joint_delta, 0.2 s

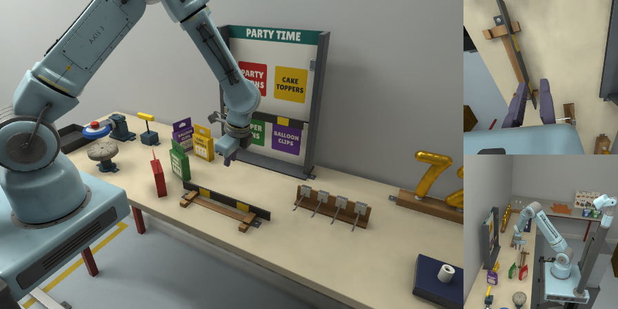R joints 26 43 -16 112 23 45 11, 443 -253 136, 2 20 -98, 100 0 2, 21. Torso joints 587. Camera -190 -647 598, 73 45 -52, 52 -86 -3

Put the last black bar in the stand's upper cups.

R548521526538527470451500
